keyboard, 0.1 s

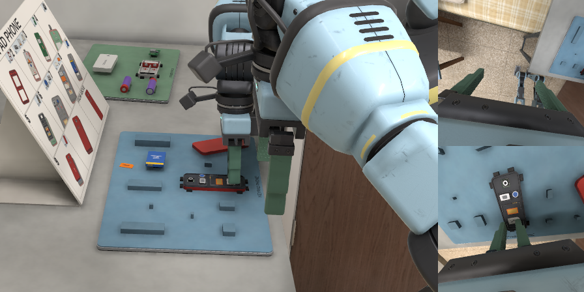R 67 631 1157, 5 99 -13, -3 13 99, 20. L 83 391 718, 0 100 0, -2 0 100, 110. Base. Camera 1467, 3 45 89, 100 -6 0

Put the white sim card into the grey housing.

R> s3 k4 j1 x20
